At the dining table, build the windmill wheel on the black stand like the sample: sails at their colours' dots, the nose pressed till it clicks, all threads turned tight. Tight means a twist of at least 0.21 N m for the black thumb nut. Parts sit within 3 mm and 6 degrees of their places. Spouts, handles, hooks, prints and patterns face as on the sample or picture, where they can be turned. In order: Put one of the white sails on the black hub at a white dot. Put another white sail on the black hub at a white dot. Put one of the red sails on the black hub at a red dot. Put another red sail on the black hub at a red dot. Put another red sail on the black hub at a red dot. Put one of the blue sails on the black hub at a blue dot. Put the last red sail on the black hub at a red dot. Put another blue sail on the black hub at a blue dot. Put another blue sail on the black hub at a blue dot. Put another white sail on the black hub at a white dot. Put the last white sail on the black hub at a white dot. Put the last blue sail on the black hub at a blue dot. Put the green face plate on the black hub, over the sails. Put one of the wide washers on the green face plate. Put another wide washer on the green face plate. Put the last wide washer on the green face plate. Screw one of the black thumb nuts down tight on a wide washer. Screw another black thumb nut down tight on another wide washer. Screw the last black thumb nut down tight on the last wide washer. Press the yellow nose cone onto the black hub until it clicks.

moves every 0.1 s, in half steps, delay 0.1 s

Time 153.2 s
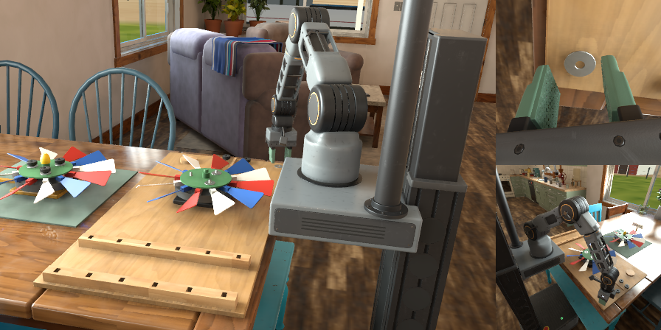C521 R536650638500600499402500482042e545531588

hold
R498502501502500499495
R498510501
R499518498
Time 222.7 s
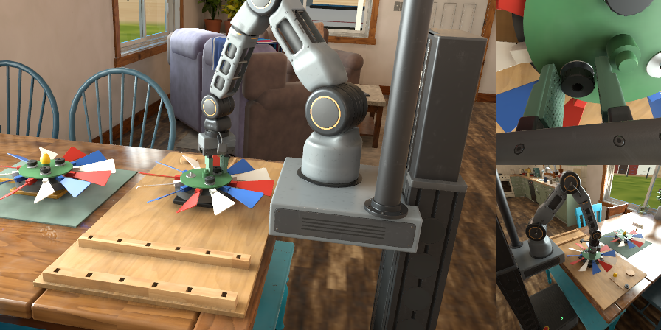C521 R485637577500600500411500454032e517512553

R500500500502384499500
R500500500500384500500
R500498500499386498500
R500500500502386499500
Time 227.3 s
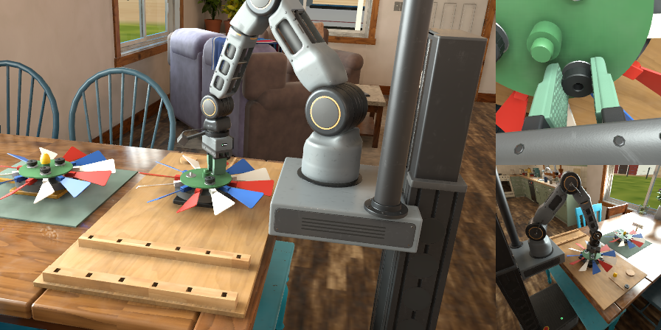C521 R485637577501600499462501593025e516512553

R497500499501596502500
R497500499501574502510
R498500501501542502507
hold
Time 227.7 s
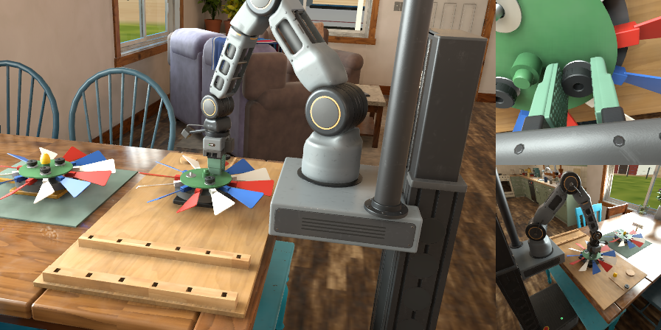C521 R485637577501600499530501595025e516512553

hold
R499500498503494501500
R501500497503472501500
R500500500500444500500
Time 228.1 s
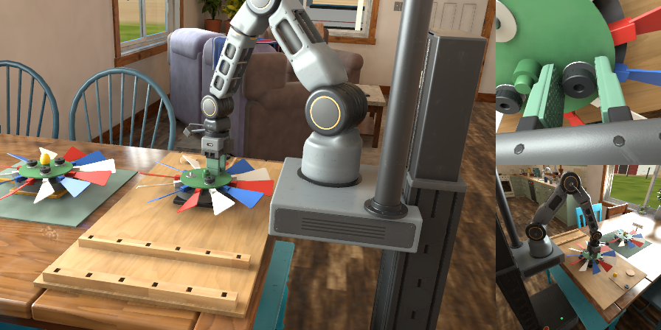C521 R485637577500600500535500594032e516512553

R501500502500416500500
R502500499500398500500
R500498500502390499500
R500500500502386499500
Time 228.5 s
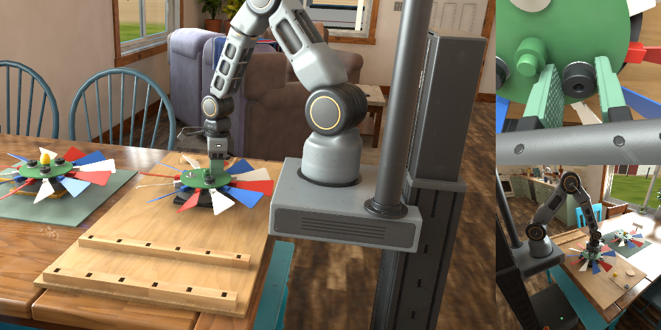C521 R485637577500600500469500595032e516512553

R500500500500388500500
R500500500499388498500
R498500501502386499500
R500500500502386499500
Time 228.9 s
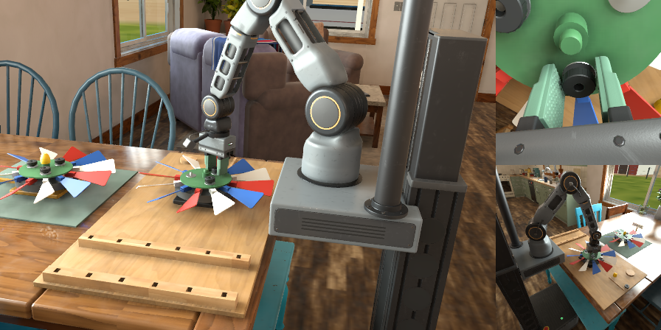C521 R485637577500600500414500551032e516512553

R500500500500388500500
R500500500499388498500
R500500500502388499500
R500500500502386499500
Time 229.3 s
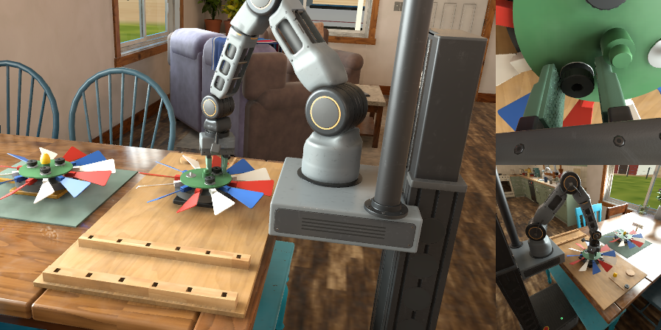C521 R485637577500600500404500470032e516512553

R500498500500388500500
R500500500499386498500
R500500500502386499500
R500500500502388499500
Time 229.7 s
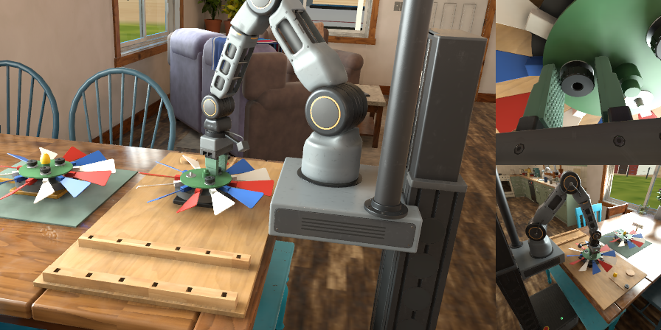C521 R485637577500600500458500409032e516512553

R500500500500388500500
R500500500499386498500
R500500500502386499500
R500500500502386499500
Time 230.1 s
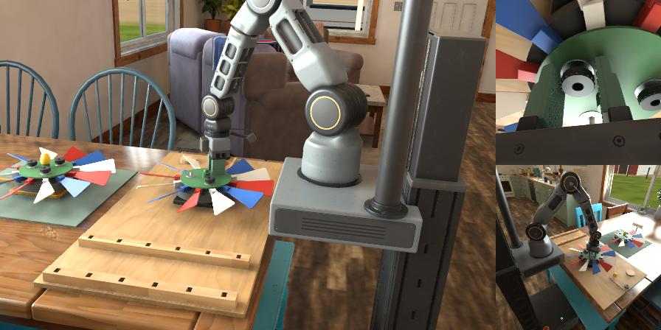C521 R485637577500600500539500408032e516512553

R500500500500388500500
R500500500500388500500
R500500500502388499500
R500500500502390499500
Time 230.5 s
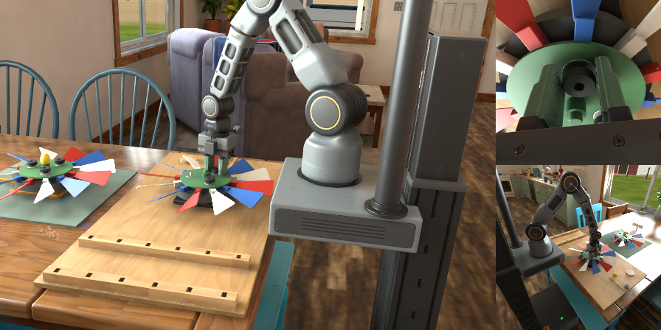C521 R485637577499600500594500466032e516512553

R500500500500404500500
R500500500500426500468
R502500499500458500500
hold
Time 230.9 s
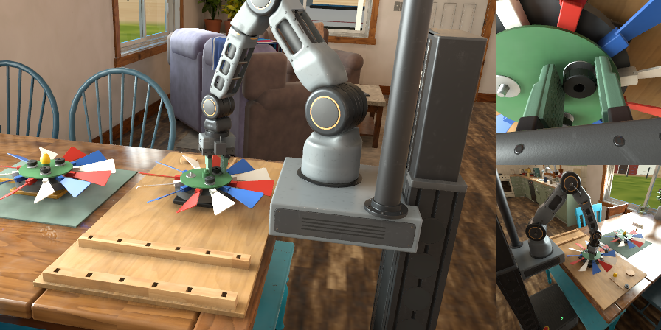C521 R485637577500600500594500534032e516512553

hold
hold
hold
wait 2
R498500501500526500500
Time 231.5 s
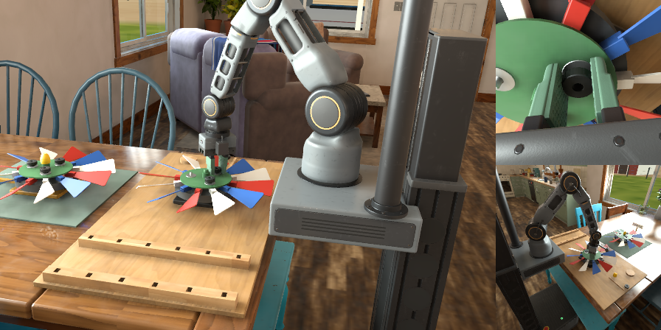C521 R485637577500600500591501541025e517512553

R498500501500556500500
R498500501500582500500
R498500501500600500500
R498500501498608501500
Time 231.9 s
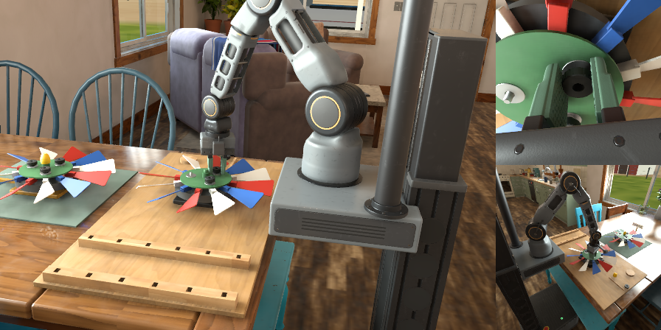C521 R485637577500600500600500506025e516512553

R500500500498610501500
R500500500498610501500
R500500500498608501500
R498500501499608503500
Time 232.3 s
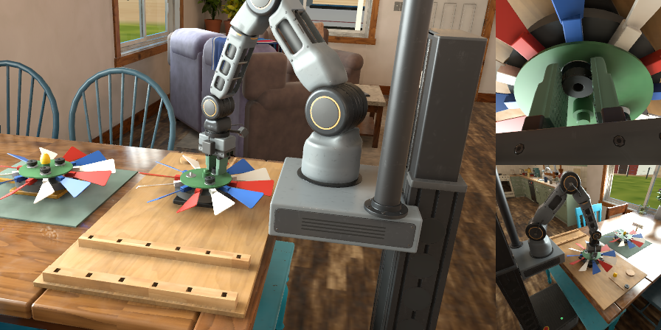C521 R485637577500600500574500433025e516512553

R498500501499610503500
R500500500499610503500
R500500500499608503500
R500500500499608503500
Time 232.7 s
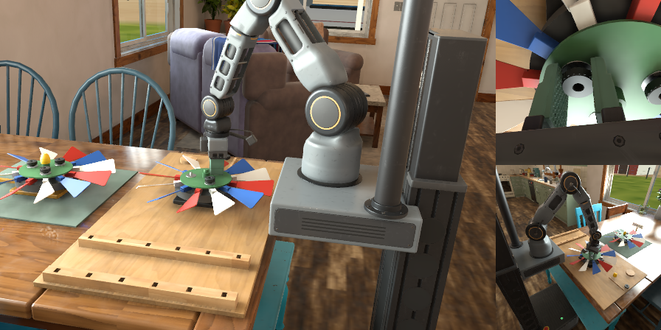C521 R485637577501600500503500400025e516512553

R500500500499610503500
R499500498501608502500
R499500498501610502500
R499500498499610503500
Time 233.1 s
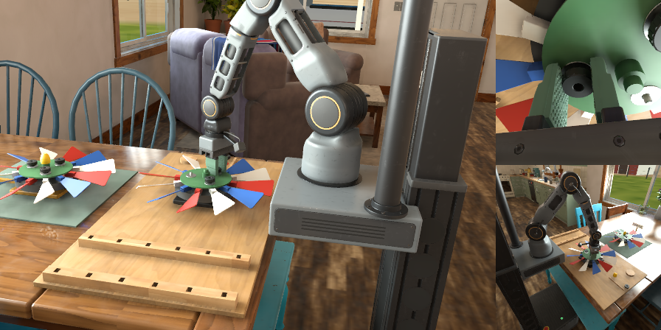C521 R485637577501600500431501428025e516512553

R500500500499606503500
R500500500501590502500
R500500500501574502500
R499500498501560502500
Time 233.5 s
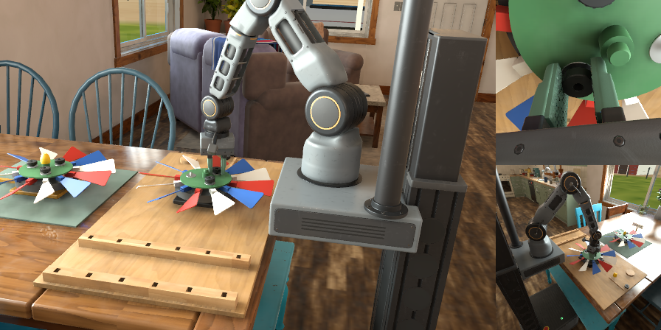C521 R485637577501600500400501495025e516512553

R499500498501552502500
R499500498501550502500
R499500498501550502500
R499500498501548502500
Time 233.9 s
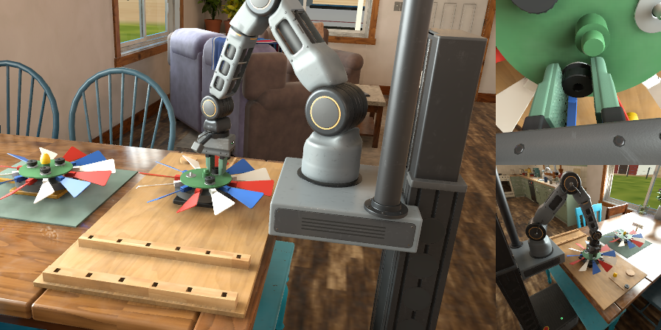C521 R485637577501600500406501535025e516512553

R499500498501550502500
R499500498501550502500
R499500498501548502500
R499500498501538502500
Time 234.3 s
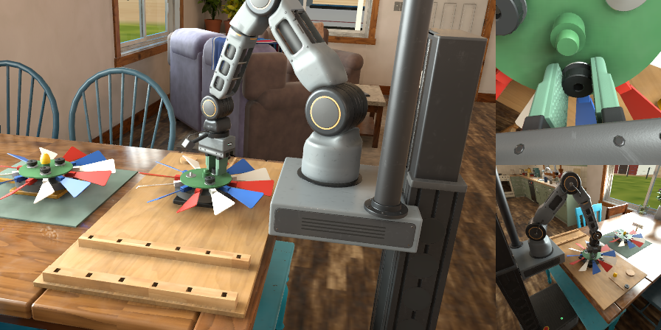C521 R485637577501600500424501565025e516512553

R499500498501526502500
R500500500501520502500
R500500500499518503500
R500500500500494500500
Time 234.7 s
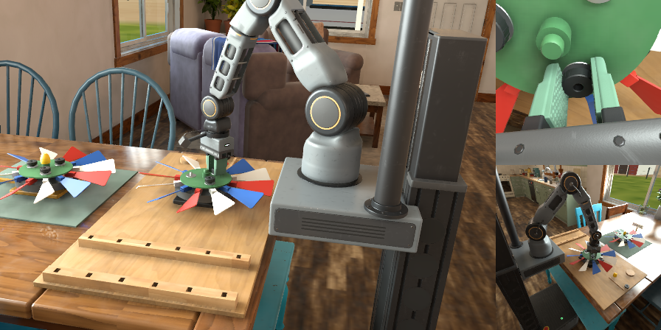C521 R485637577501600500439500579025e516512553

hold
hold
hold
hold
R500500500500498500510
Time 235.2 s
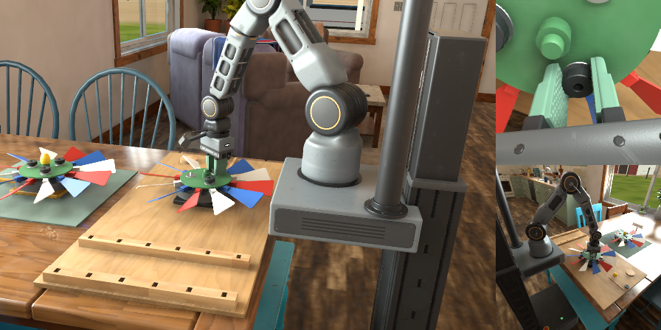C521 R485637577501600500438500578025e516512553

R500500500500498500507
hold
hold
hold
hold
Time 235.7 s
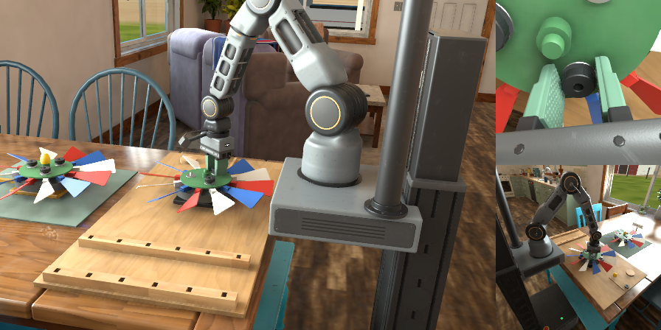C521 R485637577501600500437500578032e516512553

R500492500
R500478500
R500466513500490500508
R503460539500470500500
R505466572500444500500
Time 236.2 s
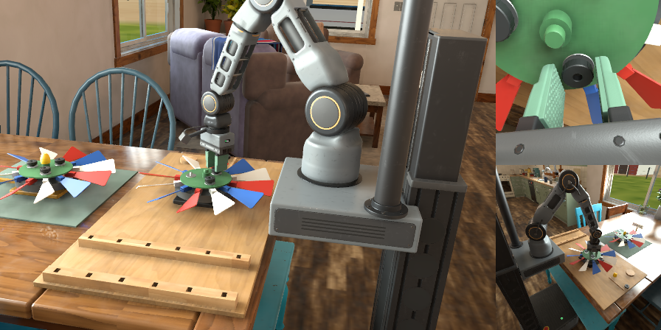C521 R485633578501600500435500576032e519510552

R507482603502420499500
R508496624502404499500
R508500630499400498500
R508500630499398498500
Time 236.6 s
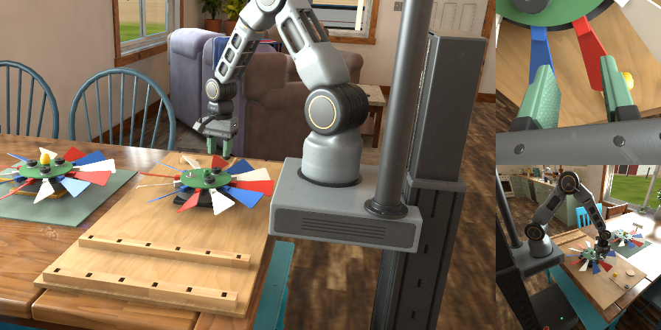C521 R487629602500600500403500523040e522514563

R509500632502398499500
R509506632503398501500
R508518630502396499500
R505540623502402499500
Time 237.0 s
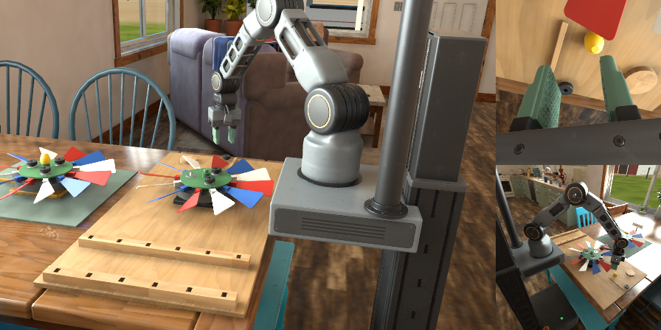C521 R488629626500600500409500459040e523522573

R505572610502414499500
R505586583502434499500
R503574546502464499500
R499548517502486499500
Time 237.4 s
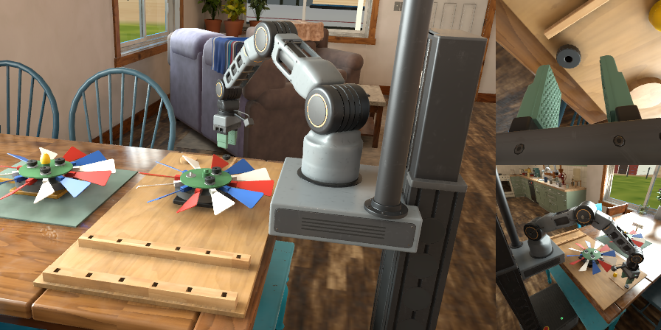C521 R490642649500600499450500413040e522543587

hold
R498506501
R498500501
hold
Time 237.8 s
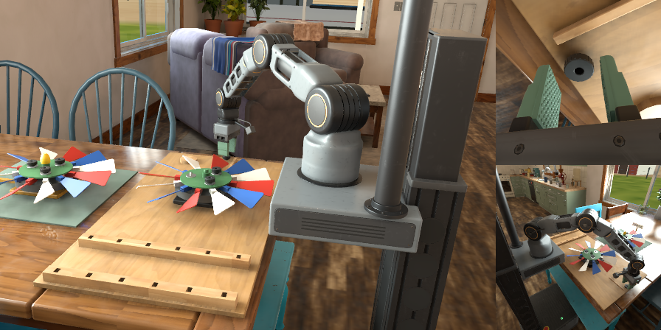C521 R490648651500600500456500410040e522549589

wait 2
R500510500500500500495
R500520500
R500524500
R500522500499500503465
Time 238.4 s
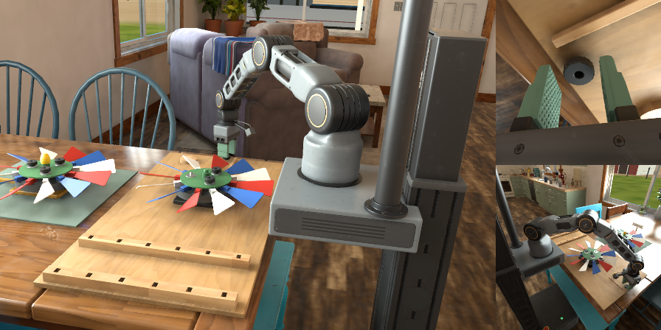C521 R490650651500600500456500410035e521551590

R500514500
R500506500500502500500
hold
R500504500
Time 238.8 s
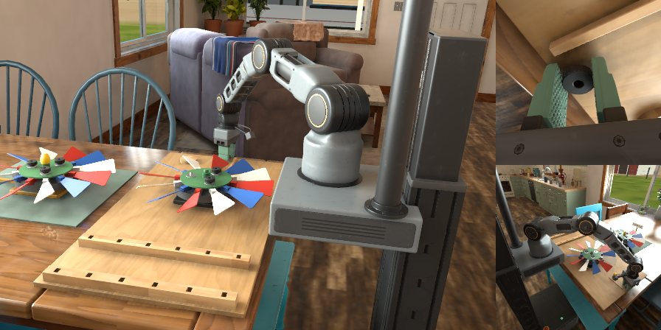C521 R490653651499600500455500411026e521553590

R500498500
R499486498500498500500
R498456494500494500500
R497426484500486500500
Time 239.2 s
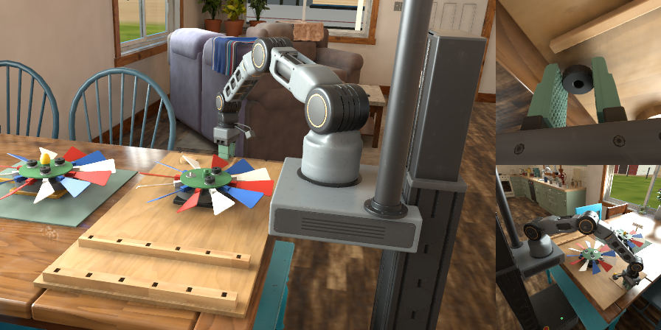C521 R490651651499600500456500410026e522552590

R490410457500458500500
R480410429500428500500
R472430404499406498500
R469458390499392498500
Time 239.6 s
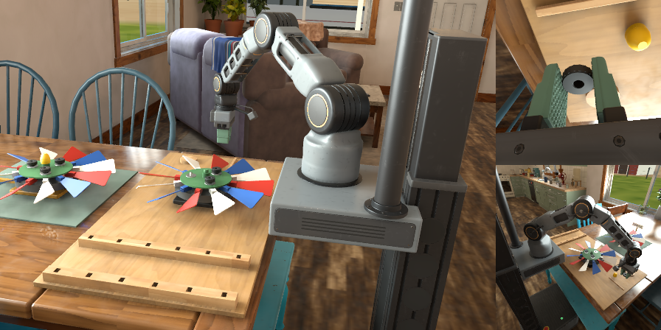C521 R487632640499600500492500400026e522535583

R468482386499386498500
R469496388499386498500
R468502386500386500500
R468500386500386500500
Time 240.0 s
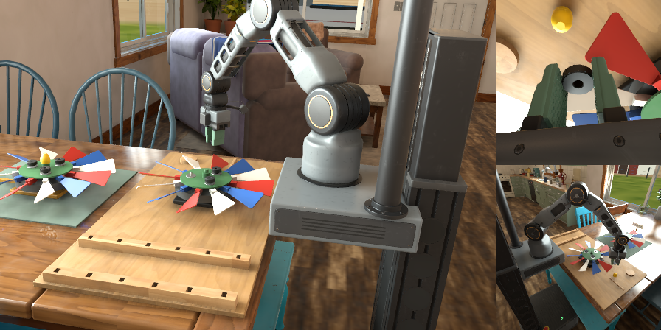C521 R480629616500600500569500427026e519522570

R468500386500386500500
R467502389499388498500
R466504387499388498500
R469506388500388500500
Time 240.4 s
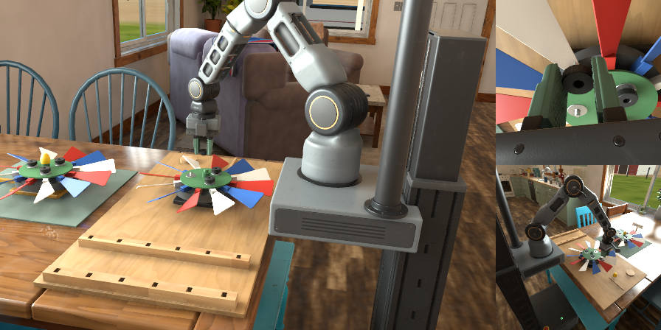C521 R473629592501600500600499503026e516515558

R473512400498398501500
R476518415498414501500
R484516446500446500500
R492510475500474500500
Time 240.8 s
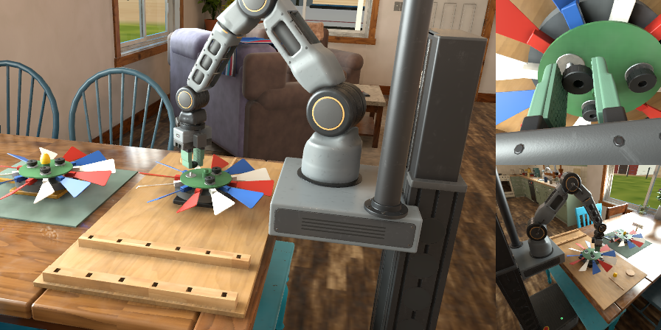C521 R467632572501600500575499566026e512513548

R498504494
hold
R500500500500500500500
hold
hold
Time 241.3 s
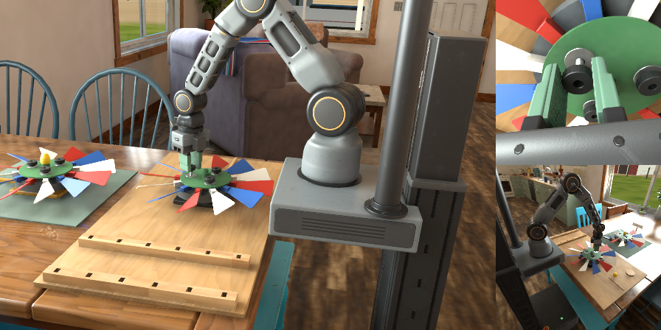C521 R467633571501600500571499571026e510513547

R501502502
R501506502
R501510502499500503500
R501510502
R500508500500500500500
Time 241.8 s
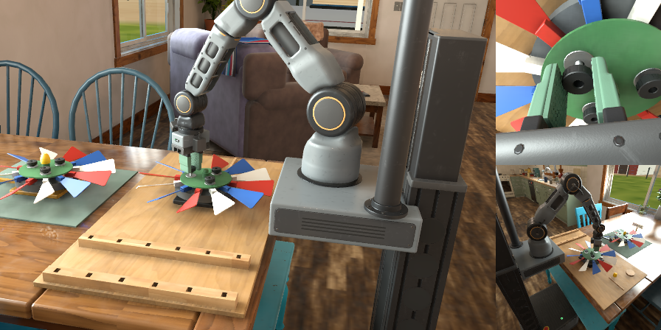C521 R467634571500600500571500571026e510514548

R500508500
hold
hold
R500502500500528500500
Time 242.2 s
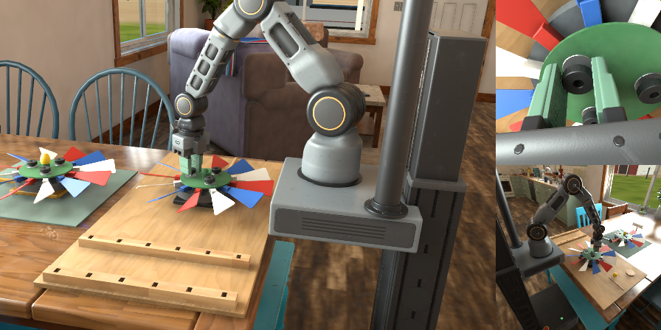C521 R467635571500600500571500571026e509515548

R500502500500562500500
R500502500500590500500
R500502500498608501500
R500502500498616501500
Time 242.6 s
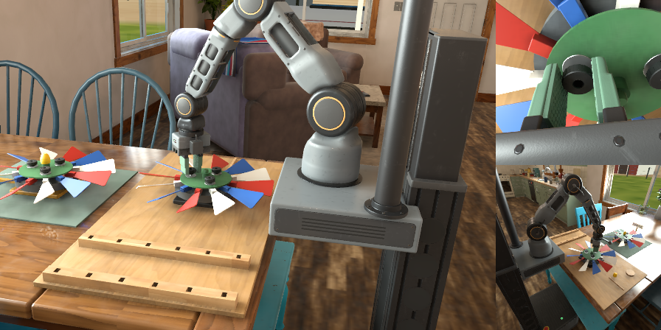C521 R467635571500600500596500529026e509515548

R500502500498618501500
R500502500498618501500
R500502500501614502500
R500502500501588502500
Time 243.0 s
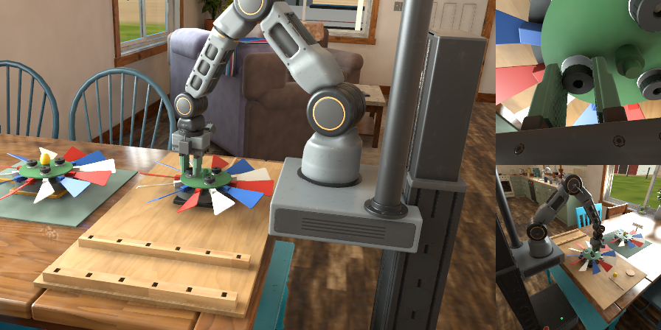C521 R467635571500600500590500456026e509515548

R500502500500558500500
R500502500500544500500
R500502500501540502500
R500502500501540502500
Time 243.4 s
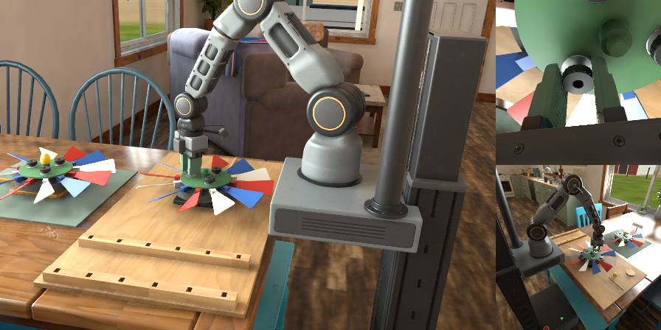C521 R467635571500600500558500418026e509515548

R500502500500544500500
R500502500500572500500
R500502500499600503500
R500502500499616503500
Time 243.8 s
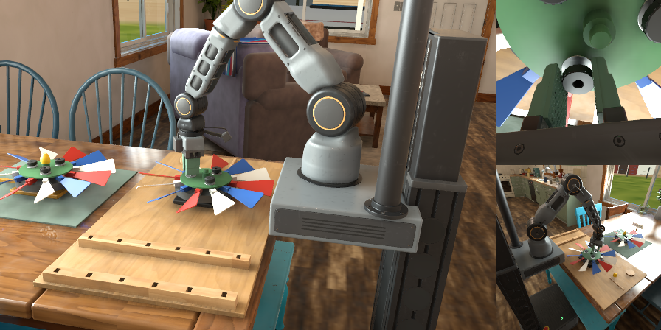C521 R467635571500600500524500403026e509515548

R500502500498618501500
R500502500498620501500
R500502500498618501500
R500502500498618501500
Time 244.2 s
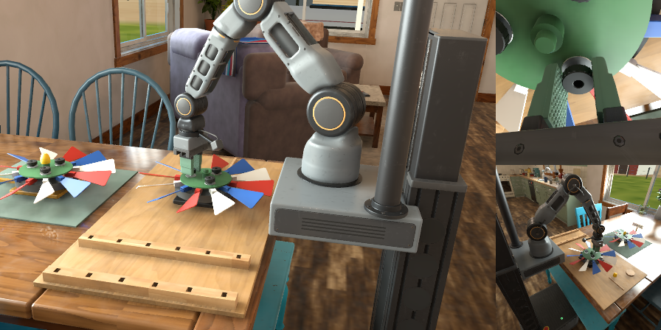C521 R467635571500600501434501425026e509515548

R500502500499618503500
R500502500499618503500
R500502500499620503500
R500502500499618503500
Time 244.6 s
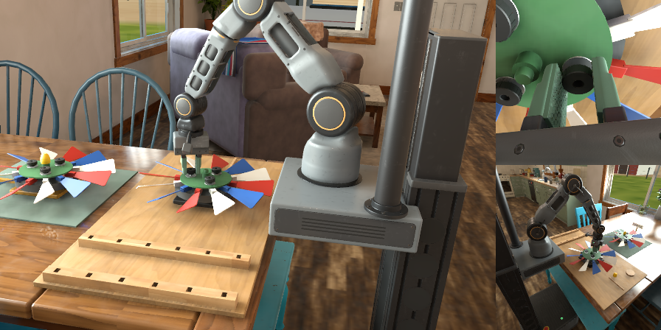C521 R467635571501600501400501501026e509515548

R500502500499618503500
R500502500499618503500
R500502500499618503500
R500502500501618502500
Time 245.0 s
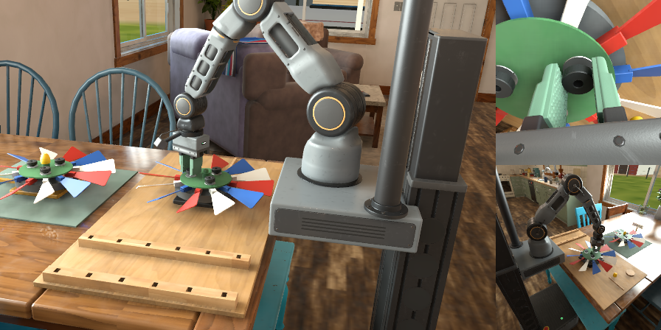C521 R467635571501600500428501570026e509515548

R500502500501614502500
R500502500501600502500
R500502500500578500510
R500502500500544500505
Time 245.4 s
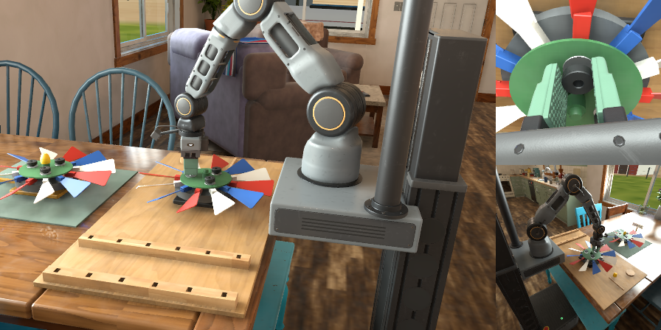C521 R467635571500600500501500600026e509515548

hold
hold
hold
hold
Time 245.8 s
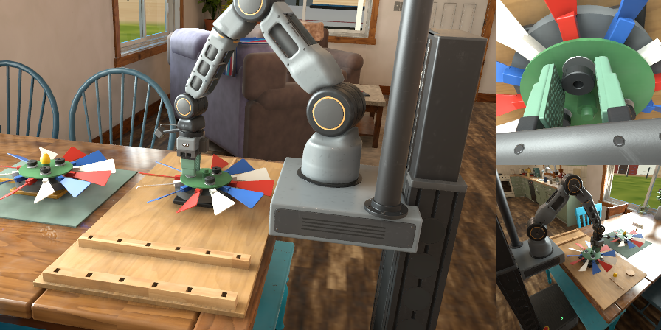C521 R467636571500600500521500598031e509515548

R500500500500496500500
R500500500500472500500
R500502500500444500500
R500502500500416500500
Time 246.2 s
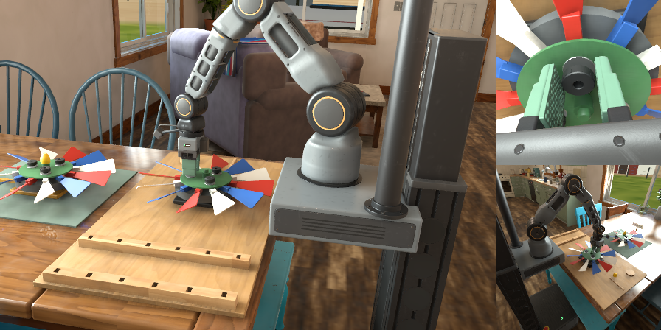C521 R467636571500600500507500600031e509515548

R500502500500398500500
R500500500502388499500
R500500500502388499500
R500500500500388500500
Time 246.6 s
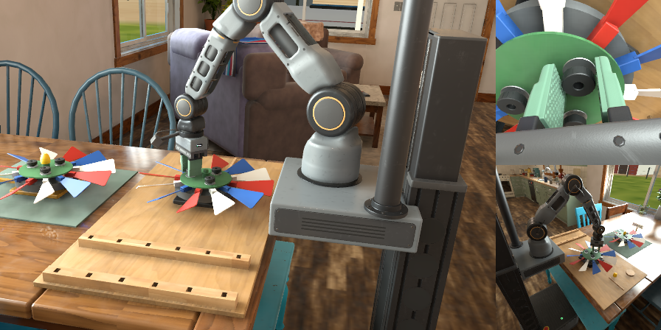C521 R467636571500600500437500578031e509515548

R500500500500386500500
R500500500500388500500
R500500500500388500500
R500500500502388499500
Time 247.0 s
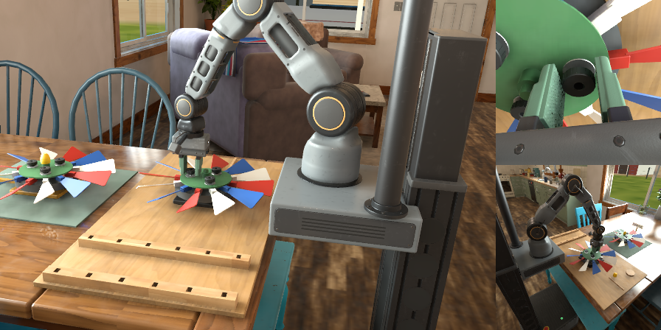C521 R467636571500600500400500505031e509515548

R500500500502388499500
R500500500500386500500
R500500500500388500500
R500500500502388499500
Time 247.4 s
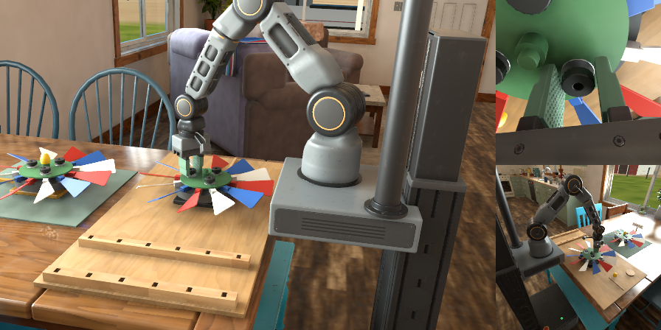C521 R467636571500600500429500430031e509515548

R500500500502388499500
R500500500502386499500
R500500500500388500500
R500500500500386500500
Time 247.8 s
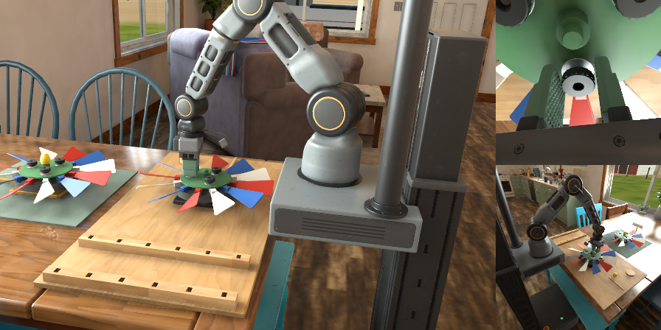C521 R467636571500600500504500400031e509515548

R500500500502388499500
R500500500502388499500
R500500500502386499500
R500500500502386499500
